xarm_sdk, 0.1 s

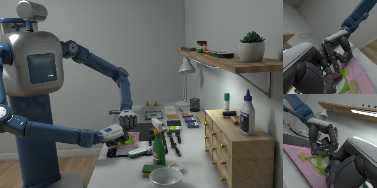R 672 201 780, -9 62 -78, 16 78 60, 0, tips 30 63 114, 24 71 178, 8 62 105, -14 57 94, -32 55 85. L 648 248 796, 43 -37 -83, -64 53 -56, 0, tips 24 -56 154, 27 -73 156, 9 -62 100, -14 -57 89, -30 -57 80. Camera 1808 -703 1367, -71 68 -20, 70 71 -6
right.set_servo_cartesian([671.5, 200.8, 779.7, 142.6, -9.8, 175.9])
right.set_gripper_position(0)
right.move_thumb(30.2, 62.6, 114.1)
right.move_index(23.8, 71.5, 177.9)
right.move_middle(8.4, 62.4, 105.2)
right.move_ring(-13.9, 56.7, 94.4)
right.move_little(-31.5, 55.0, 85.0)
left.set_servo_cartesian([648.2, 247.6, 796.3, -145.8, -0.4, -130.0])
left.set_gripper_position(0)
left.move_thumb(24.5, -56.5, 154.2)
left.move_index(26.9, -73.2, 156.3)
left.move_middle(9.0, -61.6, 99.7)
left.move_ring(-13.8, -57.2, 89.2)
left.move_little(-29.7, -56.5, 80.2)

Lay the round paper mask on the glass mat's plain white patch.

right.set_servo_cartesian([670.8, 201.0, 776.4, 142.8, -9.8, 175.9])
right.move_thumb(30.3, 63.2, 113.6)
right.move_index(23.0, 74.1, 178.0)
right.move_middle(8.4, 62.4, 105.1)
right.move_ring(-13.9, 56.7, 94.3)
right.move_little(-31.5, 55.1, 85.0)
left.set_servo_cartesian([648.9, 246.2, 799.4, -146.8, -0.5, -130.0])
left.move_thumb(25.3, -60.6, 152.6)
left.move_index(27.7, -68.7, 154.0)
left.move_middle(9.0, -61.6, 95.7)
left.move_ring(-13.8, -57.7, 85.2)
left.move_little(-29.1, -57.0, 77.7)
